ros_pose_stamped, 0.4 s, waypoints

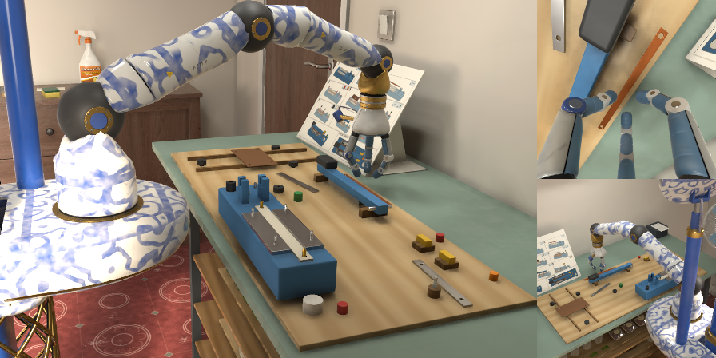R 672 110 56, 0 0 -100, 100 1 0, 32, tips 0 -24 147, 21 12 146, -20 12 147. Base. Camera 18 -1032 470, 32 89 -32, 94 -33 2
pose: {position: {x: 0.6717, y: 0.1102, z: 0.0563}, orientation: {x: -0.705, y: -0.709, z: 0.002, w: 0.001}}
gripper: {position: 0.0318}
thumb: {thumb_x: 0.0000, thumb_y: -0.0242, thumb_z: 0.1470}
index: {index_x: 0.0209, index_y: 0.0121, index_z: 0.1464}
middle: {middle_x: -0.0203, middle_y: 0.0118, middle_z: 0.1466}
base: {forward: 0.0000, left: 0.0000, turn_left: 0.000}

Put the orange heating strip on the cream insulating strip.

pose: {position: {x: 0.6754, y: 0.1066, z: 0.0207}, orientation: {x: -0.705, y: -0.709, z: 0.001, w: 0.001}}
thumb: {thumb_x: 0.0000, thumb_y: -0.0238, thumb_z: 0.1464}
index: {index_x: 0.0212, index_y: 0.0121, index_z: 0.1465}
middle: {middle_x: -0.0206, middle_y: 0.0121, middle_z: 0.1466}
base: {forward: 0.0000, left: -0.0002, turn_left: 0.000}
